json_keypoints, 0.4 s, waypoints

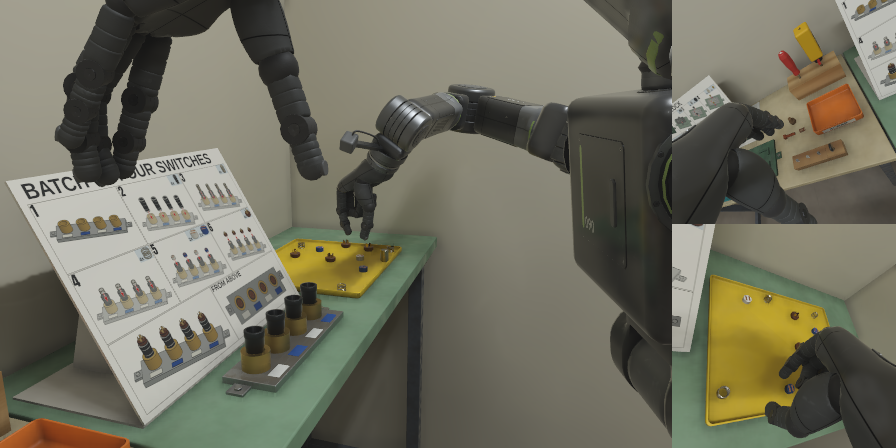R 422 -292 111, 0 1 -100, 71 -70 0, 17, tips 15 24 124, 15 69 125, 7 43 74, -10 40 66, -21 39 59. L 439 370 311, 0 0 -100, -100 0 0, 96, tips 15 12 123, 21 -106 124, 4 -106 125, -13 -107 122, -28 -104 102. Base. Camera 325 672 343, 13 -97 -22, -99 -13 -2
{"right": {"points": [421.1, -292.3, 231.4, 408.4, -278.8, 111.4, 434.7, -304.5, 111.4], "thumb": [14.9, 24.3, 124.3], "index": [14.9, 69.3, 125.2], "middle": [6.7, 42.9, 73.7], "ring": [-9.7, 40.1, 66.2], "little": [-21.4, 39.2, 59.3]}, "left": {"points": [439.3, 370.1, 431.1, 381.0, 369.8, 311.2, 497.0, 369.9, 311.0], "thumb": [15.1, 12.0, 123.1], "index": [21.1, -105.7, 124.2], "middle": [4.0, -106.2, 125.3], "ring": [-12.5, -106.9, 121.5], "little": [-28.1, -104.4, 102.2]}, "base": [0.0, 0.0, 0.000]}

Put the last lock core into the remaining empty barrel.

{"right": {"points": [381.9, -429.0, 211.2, 372.7, -413.2, 91.2, 391.5, -445.1, 91.3], "thumb": [15.3, 24.6, 124.3], "index": [15.2, 68.9, 125.1], "middle": [6.6, 43.0, 73.7], "ring": [-9.8, 40.1, 66.3], "little": [-21.0, 39.1, 59.1]}, "left": {"points": [439.1, 369.7, 431.1, 380.8, 369.5, 311.3, 496.8, 369.6, 310.9]}, "base": [0.2, 0.2, 0.000]}
